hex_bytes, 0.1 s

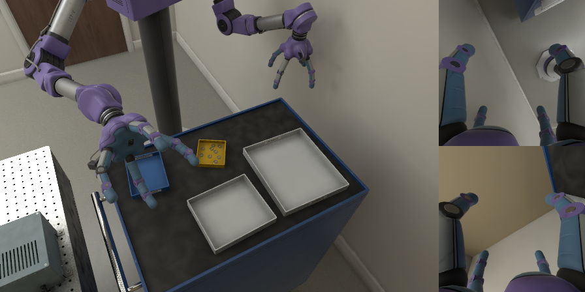R -132 578 402, 61 9 -78, 76 21 62, 186, tips 0 -103 179, 103 0 179, 0 103 179, -103 0 179. L 331 865 1159, 0 100 0, -68 0 -73, 195, tips 0 110 179, 110 0 179, 0 -110 179, -110 0 179. Camera 1756, 1 76 65, 100 -2 0

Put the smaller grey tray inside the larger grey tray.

7ED88B8BD8378CB76D0C7800800800800800800800800800800800800801800800800800800000800800800800800800800800800800800800
